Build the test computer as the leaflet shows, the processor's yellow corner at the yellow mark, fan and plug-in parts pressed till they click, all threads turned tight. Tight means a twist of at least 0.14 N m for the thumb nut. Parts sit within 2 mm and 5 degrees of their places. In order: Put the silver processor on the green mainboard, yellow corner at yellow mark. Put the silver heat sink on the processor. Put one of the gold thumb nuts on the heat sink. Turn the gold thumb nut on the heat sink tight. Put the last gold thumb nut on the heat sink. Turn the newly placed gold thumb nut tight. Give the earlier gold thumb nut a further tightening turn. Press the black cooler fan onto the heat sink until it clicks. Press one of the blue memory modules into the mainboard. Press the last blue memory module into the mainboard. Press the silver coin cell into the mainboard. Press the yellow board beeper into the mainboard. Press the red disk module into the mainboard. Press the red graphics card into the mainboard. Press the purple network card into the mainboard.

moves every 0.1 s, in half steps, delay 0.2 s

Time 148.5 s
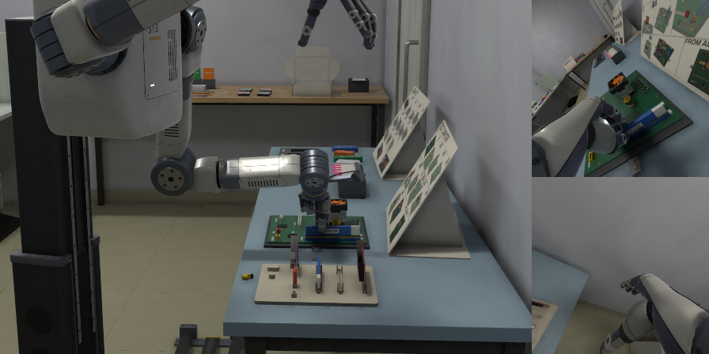C513 R531522614500600500596500472096t515488623i521606624m504606625r487607622l472604602e490488540 L534644741504599515494515401002t514461624i524444625m506444625r490457556l478459551e447602713

L500518500m499515493
L500522500m500515492
L500526500
L500530502t505468484m501516492
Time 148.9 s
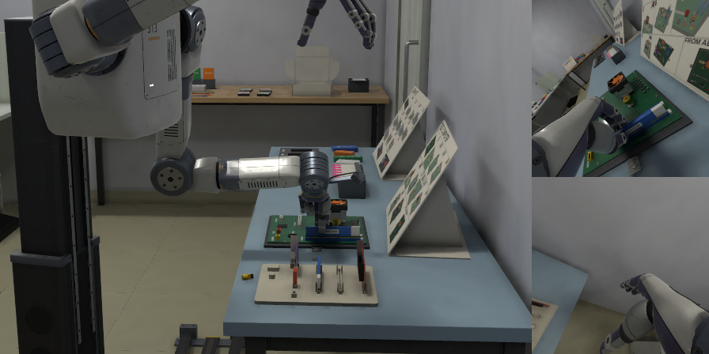C513 R531522613500600500596500472096t515488623i521606624m504606625r487607622l472604602e490488540 L534645741504599515495516401000t514460624i524445625m505444625r490457556l478459551e447602712

L500534502
hold
hold
L498532502
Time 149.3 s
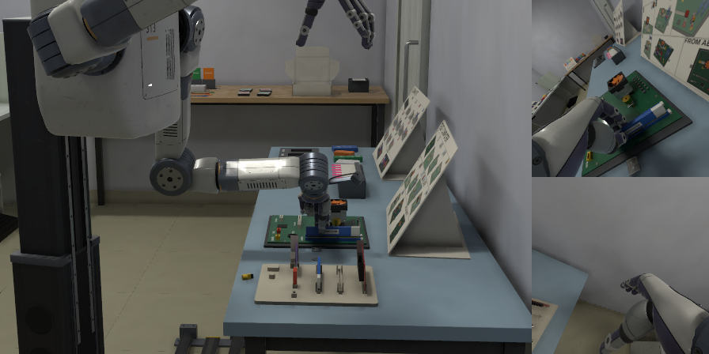C513 R531522613501600500596499472096t515488623i521606624m504606625r487607622l472604602e490488540 L535645741505599516495516401000t514460624i525445625m504445625r490457556l478459551e448602712

hold
hold
L498526502
L498518502
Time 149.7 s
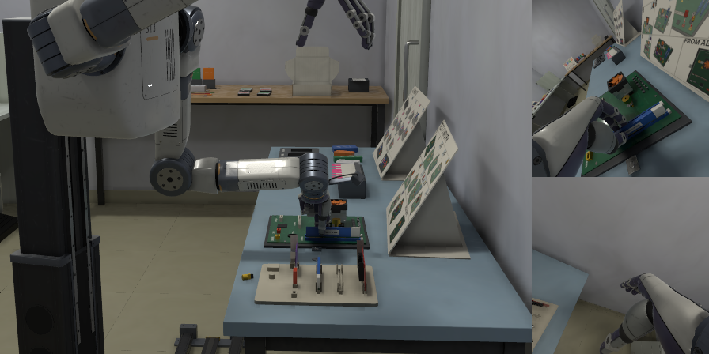C513 R531522613501600500596499472096t515488623i521606624m504606625r487607622l472604602e490488540 L535645740505599516495516401000t514460624i525445625m504445625r490457556l478459551e448602712

L498510502
L498504502
L498498502
L498494502
